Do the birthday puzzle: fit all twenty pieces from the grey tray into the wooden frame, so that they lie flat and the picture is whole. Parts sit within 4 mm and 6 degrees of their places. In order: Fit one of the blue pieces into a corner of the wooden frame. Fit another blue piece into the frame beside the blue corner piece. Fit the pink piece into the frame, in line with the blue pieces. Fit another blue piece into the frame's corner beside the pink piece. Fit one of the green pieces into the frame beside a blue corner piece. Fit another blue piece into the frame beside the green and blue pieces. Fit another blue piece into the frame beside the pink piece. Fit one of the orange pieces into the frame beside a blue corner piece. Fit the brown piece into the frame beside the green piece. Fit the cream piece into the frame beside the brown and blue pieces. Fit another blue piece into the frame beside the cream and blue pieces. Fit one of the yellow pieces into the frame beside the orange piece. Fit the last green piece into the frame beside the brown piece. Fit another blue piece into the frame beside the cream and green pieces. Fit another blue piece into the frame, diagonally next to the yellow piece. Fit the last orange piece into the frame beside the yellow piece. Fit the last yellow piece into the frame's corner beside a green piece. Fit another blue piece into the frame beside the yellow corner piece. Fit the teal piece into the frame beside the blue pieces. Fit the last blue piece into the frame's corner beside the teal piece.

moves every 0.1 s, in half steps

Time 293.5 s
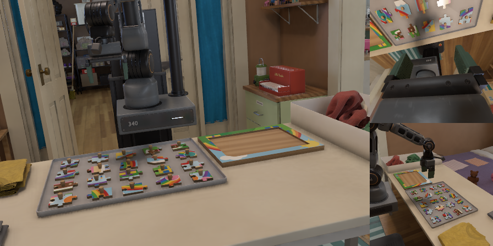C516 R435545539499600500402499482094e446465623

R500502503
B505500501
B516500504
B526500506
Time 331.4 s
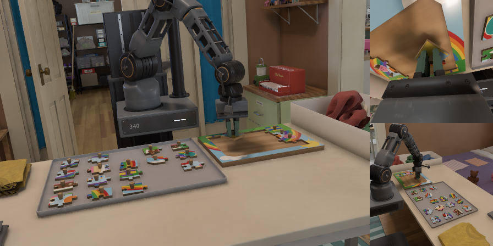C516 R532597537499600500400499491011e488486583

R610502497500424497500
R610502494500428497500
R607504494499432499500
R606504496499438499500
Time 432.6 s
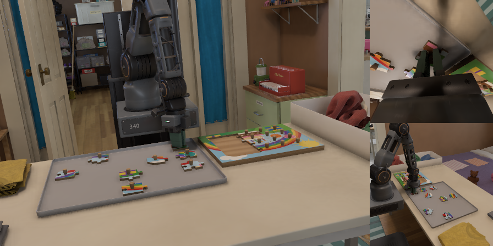C516 R484608555500600499552500586011e470477583

R503478503499492501500
R507456504499478501500
R523454508500450500500
R540464510500424500500
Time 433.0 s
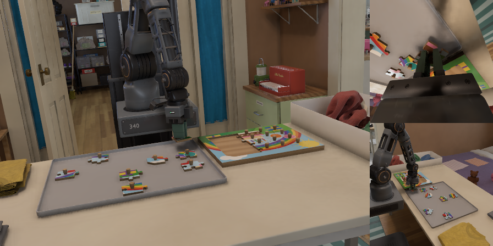C516 R487599556500600499526501597011e467473590

R547478511501410501500
R546490513503408500500
R546496510501408499500
R544500512500408500500
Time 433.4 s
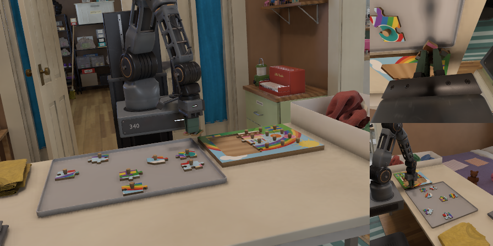C516 R498597558500600500457500590011e470472594

R543500513500406500500
R541502512501408499500
R540502510501408499500
R541502512499406499500
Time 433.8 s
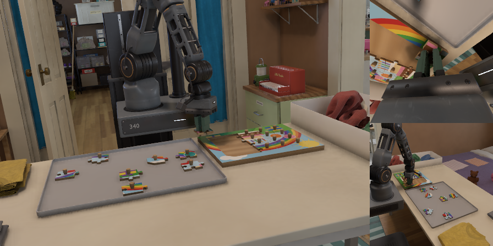C516 R507597560500600500409500540011e474473594

R541500512499406499500
R543500510500408500500
R543502510500408500500
R544502512500408500500
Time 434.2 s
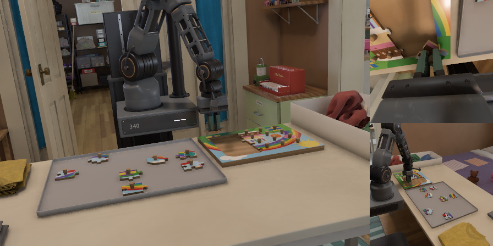C516 R516597562500600500404500471011e479475595

R547502511500408500500
R548504513500412500500
R546508513499424499500
R541510512499440499500
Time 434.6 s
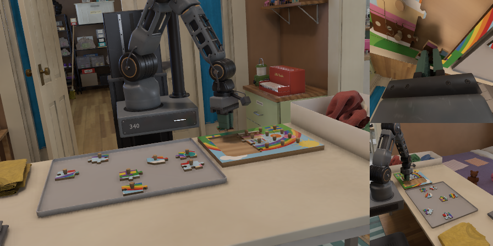C516 R527598564500600500439500421011e485478595

R533512509500464500500
R523514508500486500500
R511512505
hold
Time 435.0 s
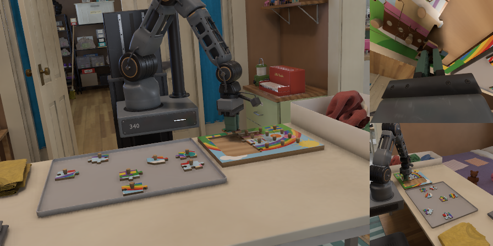C516 R531600564500600500448500414011e489480595

hold
hold
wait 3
R500512503500498500500
R503522503
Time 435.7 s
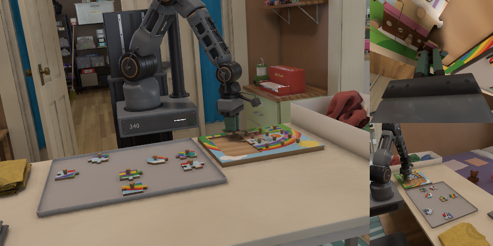C516 R531601564500600500449500414011e489481594

R501522501
R500516503
R500512503
R500512503
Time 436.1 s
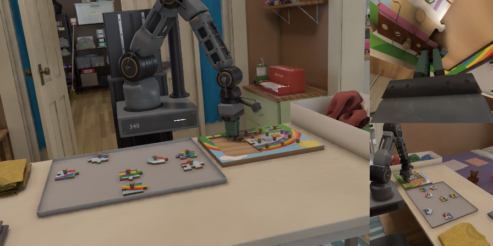C516 R532605564500600500449500414011e492483593

R500510503
R500508503
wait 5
R500506503500500500516
hold
hold
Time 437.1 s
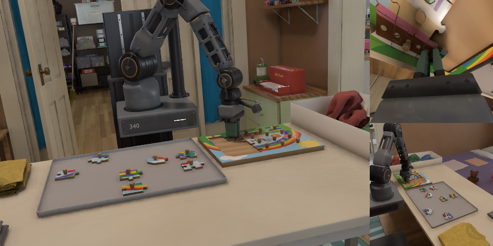C516 R532605564500600500449500414011e492484593

hold
hold
hold
hold
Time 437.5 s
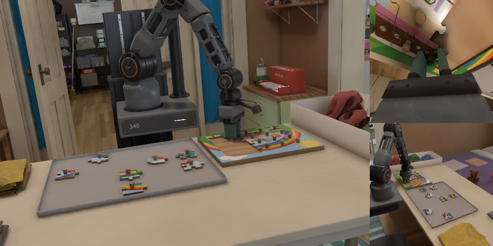C516 R532606564500600500449500414027e493484592

hold
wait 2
R496474499500502500500
R488452489500508500500
R471456461500524500500
